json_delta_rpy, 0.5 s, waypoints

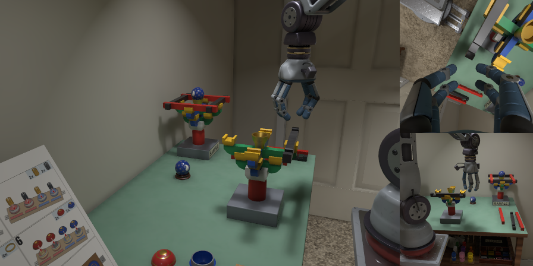R 570 -232 1025, 0 0 -100, 86 51 0, 35, tips 18 -25 146, 18 26 146, -18 25 147, -18 -25 146. Base. Camera 494 672 1263, 35 -88 -32, -93 -36 -2

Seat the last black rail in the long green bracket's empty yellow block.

{"arm": {"position": {"x": 13.2, "y": -186.4, "z": -68.3}, "rotation": {"roll": -0.4, "pitch": 0.0, "yaw": 32.2}, "thumb": {"thumb_x": 0.0, "thumb_y": -0.1, "thumb_z": 0.0}, "index": {"index_x": 0.0, "index_y": 0.1, "index_z": -0.1}, "middle": {"middle_x": 0.0, "middle_y": 0.6, "middle_z": -0.1}, "ring": {"ring_x": 0.0, "ring_y": -0.1, "ring_z": -0.1}}, "base": {"forward": 0.1, "left": 0.0, "turn_left": 0.0}}
